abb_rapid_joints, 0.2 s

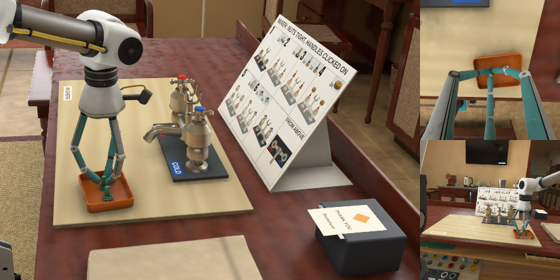R joints 44 69 -66 90 -107 70 -34, 444 -407 39, 0 0 -100, -58 -82 0, 12, tips 0 -10 199, 12 6 200, -11 7 200. Torso joints 436. Base. Camera 298 -1375 626, 31 83 -45, 94 -33 6
MoveAbsJ [43.6,68.8,-66.3,89.7,-106.5,69.6,-34.4], vmax, fine, tool0;
g_MoveTo 12.0;
Set_thumb [0.0,-10.5,199.4];
Set_index [11.8,6.4,199.6];
Set_middle [-10.9,7.5,199.5];
Set_torso [435.8];
Set_base [0.0,0.0,0.0];

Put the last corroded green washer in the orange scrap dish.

g_MoveTo 21.3;
Set_thumb [0.0,-16.2,199.4];
Set_index [15.1,8.6,199.6];
Set_middle [-15.2,9.6,199.5];
Set_base [-0.2,0.0,0.0];
